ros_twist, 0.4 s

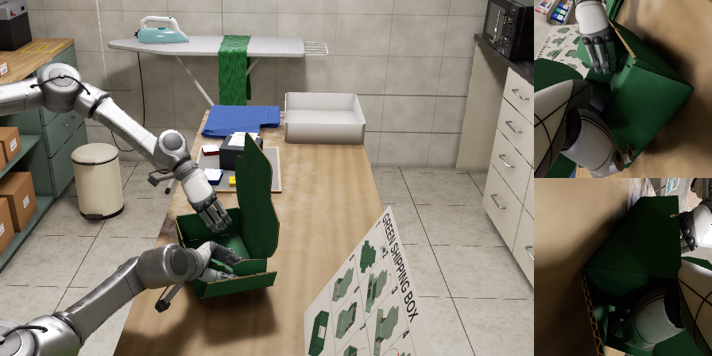R 815 -113 27, 83 0 -55, 0 100 -1, 0, tips 17 44 134, 23 57 136, 6 56 135, -11 56 131. L 806 110 32, 51 -3 -86, -9 99 -9, 4, tips 17 -42 132, 24 -61 134, 6 -62 135, -11 -64 131. Base. Camera 626 -1158 792, 21 87 -44, 97 -23 1

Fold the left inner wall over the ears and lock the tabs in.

right_twist: {linear: {x: 0.000, y: 0.000, z: 0.000}, angular: {x: 0.00, y: 0.00, z: 0.00}}
right_gripper: {position: 0.001}
right_thumb: {thumb_x: 0.000, thumb_y: 0.000, thumb_z: -0.002}
right_index: {index_x: 0.000, index_y: 0.000, index_z: 0.000}
right_middle: {middle_x: 0.000, middle_y: 0.000, middle_z: 0.000}
right_ring: {ring_x: 0.000, ring_y: 0.000, ring_z: 0.000}
left_twist: {linear: {x: -0.004, y: -0.001, z: -0.004}, angular: {x: 0.30, y: -0.55, z: 0.02}}
left_gripper: {position: 0.000}
left_thumb: {thumb_x: 0.000, thumb_y: -0.003, thumb_z: -0.001}
left_index: {index_x: 0.000, index_y: 0.000, index_z: 0.000}
left_middle: {middle_x: 0.000, middle_y: 0.003, middle_z: -0.001}
left_ring: {ring_x: 0.000, ring_y: 0.000, ring_z: 0.000}
cmd_vel: {linear: {x: 0.000, y: 0.000}, angular: {z: 0.000}}
